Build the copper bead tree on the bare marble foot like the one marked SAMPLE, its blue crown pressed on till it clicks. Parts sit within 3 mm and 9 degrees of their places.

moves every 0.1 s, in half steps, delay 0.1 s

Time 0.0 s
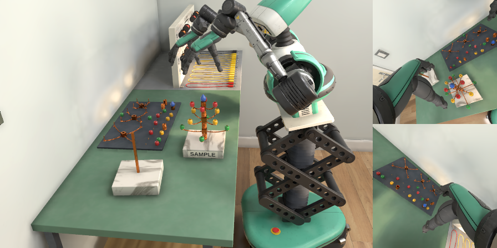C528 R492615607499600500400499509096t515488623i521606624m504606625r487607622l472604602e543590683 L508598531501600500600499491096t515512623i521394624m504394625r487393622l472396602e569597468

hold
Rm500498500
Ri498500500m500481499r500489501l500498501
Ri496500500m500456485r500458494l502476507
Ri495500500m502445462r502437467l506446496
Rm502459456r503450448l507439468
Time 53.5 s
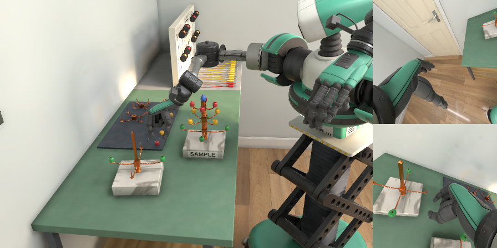C528 R466648514489597477407498537016t515525624i515569625m506543570r490540563l478539558e517604596 L572588418501600500587499550096t515512623i521394624m504394625r487393622l472396602e648596399

R483512607500506500500m500500502r500500502l501500501
R483514607500506500500m500500502r500500502l501500501
R483514607500504500500m500500502r500500502
R481514607500504500500m500500502
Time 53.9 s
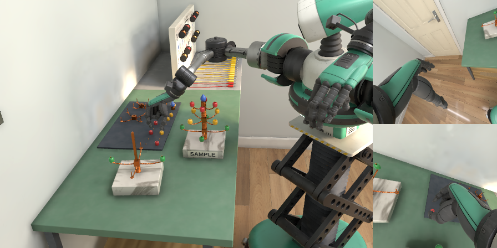C528 R462652537488597477408498540016t515525624i515569625m506543572r490540565l479539559e527605613 L572588418501600500587499550096t515512623i521394624m504394625r487393622l472396602e648596399

R481514607500506500500m500501502
R483514607500506500500
R483514607500504500500
R483514607500504500500
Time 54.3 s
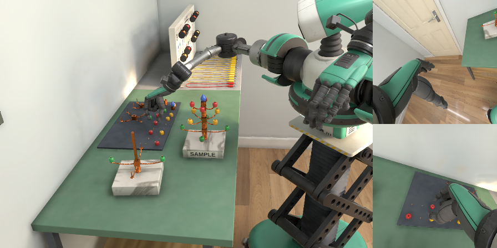C528 R458655561488597477410499543017t515525624i515569625m506544574r490540566l479539560e540604626 L572588418501600500587499550096t515512623i521394624m504394625r487393622l472396602e648596399

R483512607500506500500e548500530
R481512609500506500500e543504525
R482514605500504500500e539506520
R484512596500504500500
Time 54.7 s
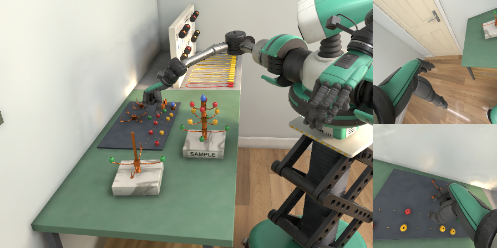C528 R454658584487597477411499546017t515525624i515569625m506544574r490540566l479539560e551604632 L572588418501600500587499550096t515512623i521394624m504394625r487393622l472396602e647597399

R487516585500504500500
R489518557
R492518529
R495512512
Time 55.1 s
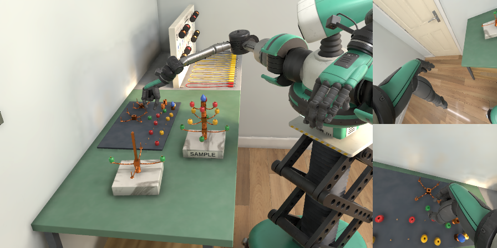C528 R451662599487597477412499548017t515525624i515569625m506544574r490540566l479539560e556604635 L572588418501600500587499550096t515512623i521394624m504394625r487393622l472396602e647596399

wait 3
R500498500
hold
hold
R499512498500502500500
